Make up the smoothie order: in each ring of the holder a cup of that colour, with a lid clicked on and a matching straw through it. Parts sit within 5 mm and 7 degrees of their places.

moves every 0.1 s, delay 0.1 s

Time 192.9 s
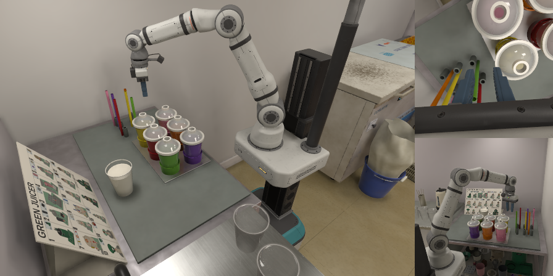C537 R426632511501600500523500403027e517552495

R462501505
R475502503
R489501501
hold
hold
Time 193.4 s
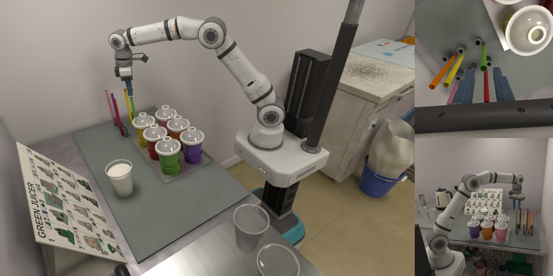C537 R412632513501600500523500403027e502563497

R500500500
R500501500
R500506500
R500513500500500500497
R500519501
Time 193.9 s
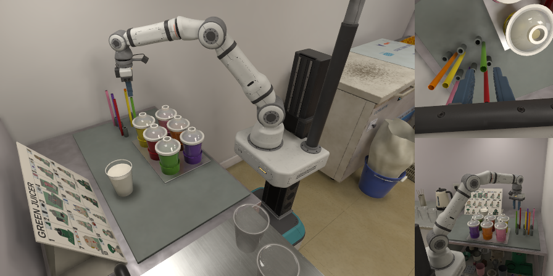C537 R412634513501600500523500403027e502563497

R500522501
R500521500
R500518500500500500497
R500512500
R500506500500500500497
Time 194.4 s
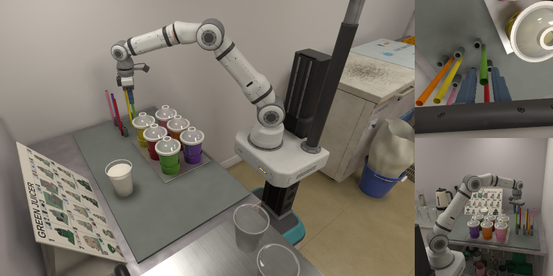C537 R411644513501600500523500403021e501564497

R500502500
R500500500500500501497
hold
R500499500500500500497
hold
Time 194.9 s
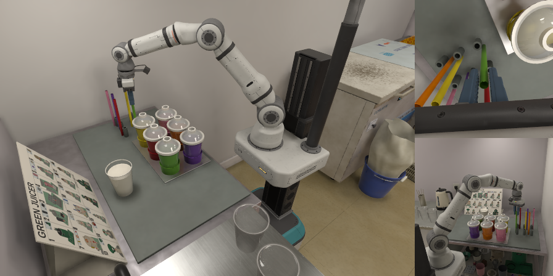C537 R412645513500600500523500403012e501564497

R500500500500500500497
hold
hold
R500492500
R500481500
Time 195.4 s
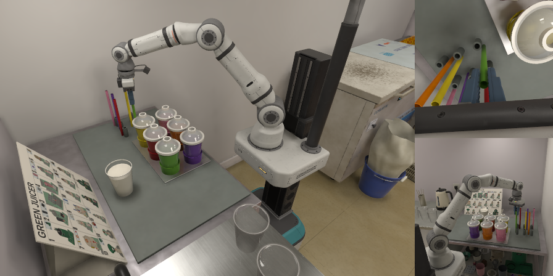C537 R412645513500600500523500403011e501564497

R500464499500500500496
R500453497500500500509
R501447490
R503447482
R505450472
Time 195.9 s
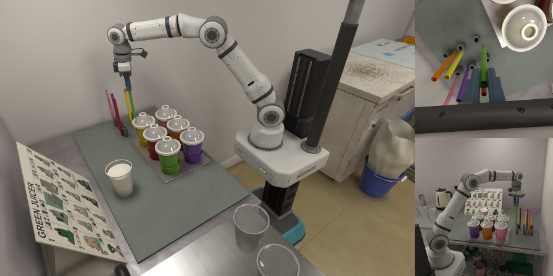C537 R412624511500600500523500403011e503562496

R507455466
R512461461
R518465458
R525473456
R531480456
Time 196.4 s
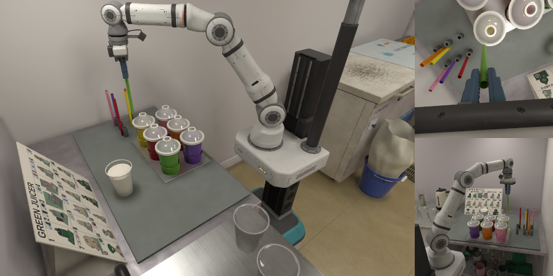C537 R417603492500600501523501403011e508558489

R536488457
R539493458
R541497459
R542499459
R542500460
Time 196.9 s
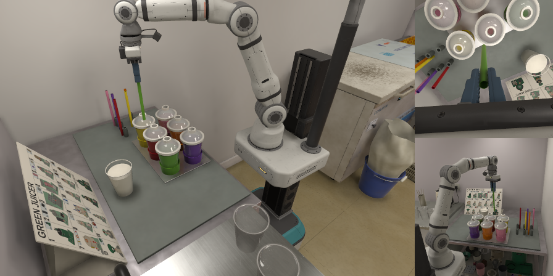C537 R435599470500600501523501403011e526548482

R542500460
R541500461
R538500463
R530501472
R520501482
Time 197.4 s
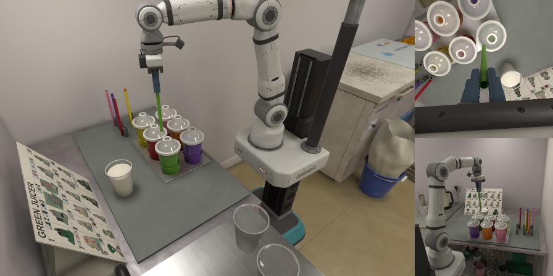C537 R455599450500600501523501403011e542542479

R509500491
hold
R500500500
hold
R500501501
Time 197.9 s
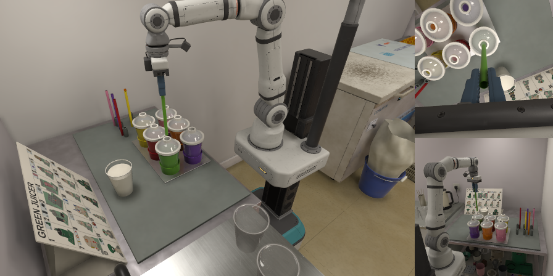C537 R459599446500600501523501403011e546542479

R500505500
R500512500
R500520500
R499526500
R500537500
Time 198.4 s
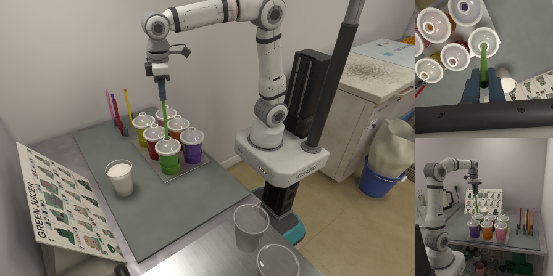C537 R459605446500600501523501403011e546542479

R500546500
R500553500
R500554501
R500551501
R500545500
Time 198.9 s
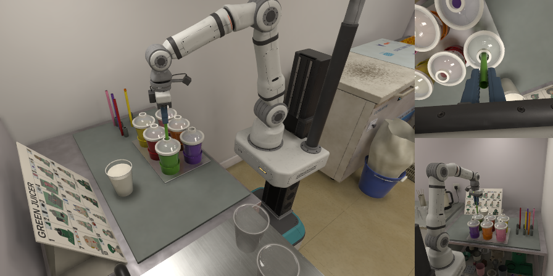C537 R458630446500600501523501403011e542543477

R500534500
R500523500
R500511500
R501504500
hold
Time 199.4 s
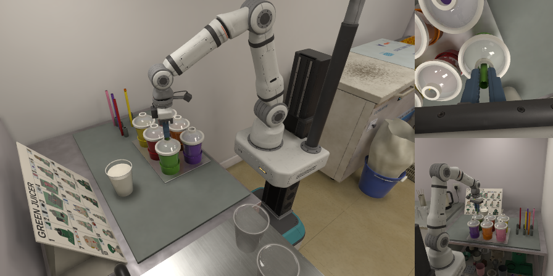C537 R458643446500600501523501403011e537544476

hold
R500501500500500500516
hold
hold
hold
hold
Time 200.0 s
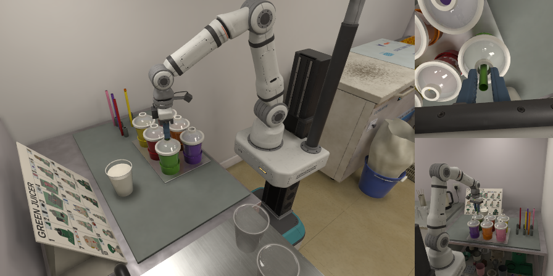C537 R459643446500600501524501403024e537544476

hold
hold
hold
hold
hold
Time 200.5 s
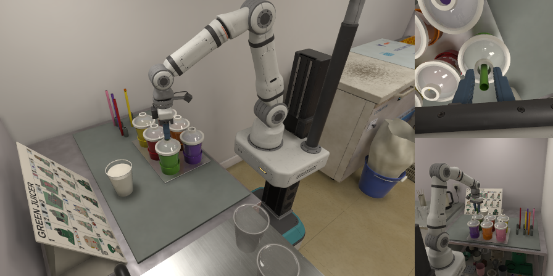C537 R459643446500600501524501403027e537544476

hold
hold
hold
R500499500
R500493500
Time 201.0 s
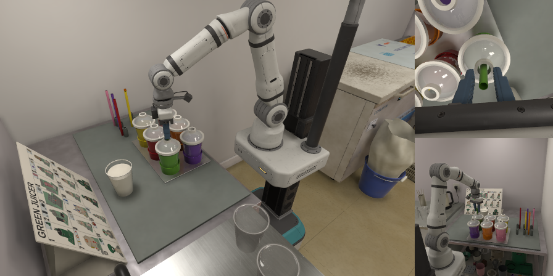C537 R459643446500600501524501403027e538544476

R500484500
R499473502
R496468504
R486471512500500501500
R476480521
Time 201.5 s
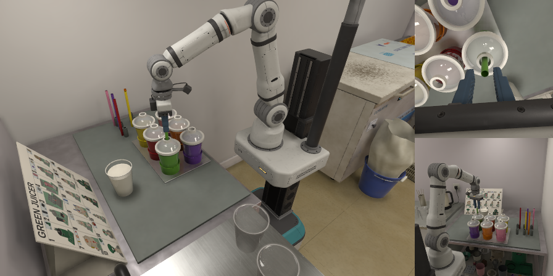C537 R458633447499600501523501403027e540543477

R467489530500500501500
R461495535499500502500
R459499537
R459500538500500502500
R459501537500500502500
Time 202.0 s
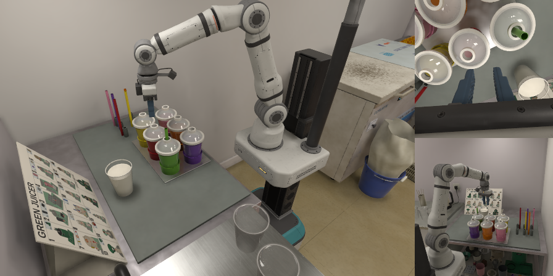C537 R442628462497600499523500403027e532545480

R459502537500500502500
R459502537500500502500
R459503537500500502500
R459503537500500502500
R459503538500500502500
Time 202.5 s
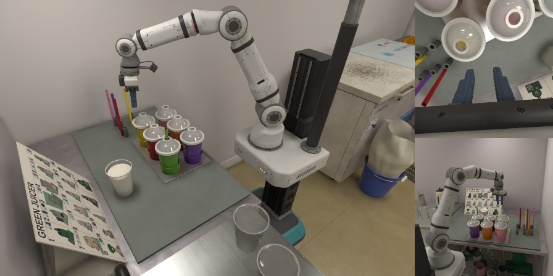C537 R422628481495600499524500403027e516552485

R459504537500500502500
R459505537500500502500
R460505536500500502500
R463506534500500502500
R472506525
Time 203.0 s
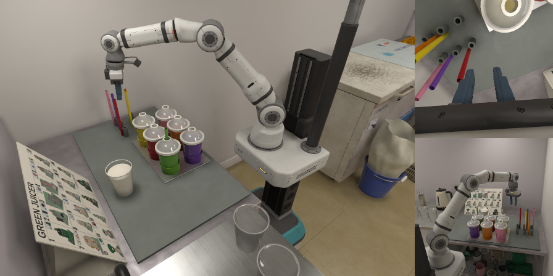C537 R401631501492600498524500403027e499566493

R482505516
R491502507500500501500
hold
hold
R501499500
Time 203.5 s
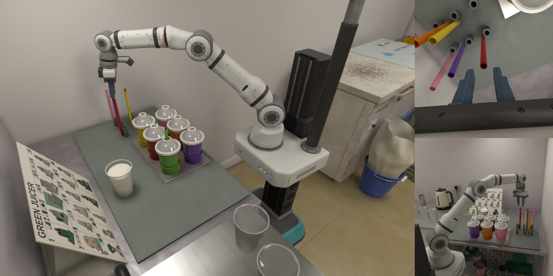C537 R393633509491600498524500403027e491574497

hold
hold
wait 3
R501506500
R501513500500500500497
R500520500
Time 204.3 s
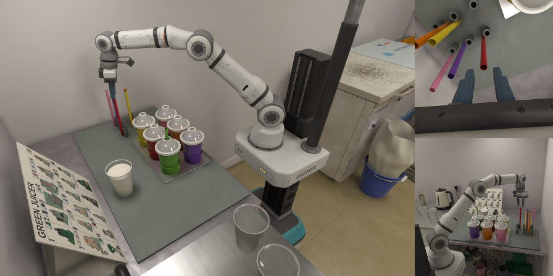C537 R393634509491600498524500403027e491574497

R500521500
R500521500500500501497
R500517500
R500511501500500500497
R500506501
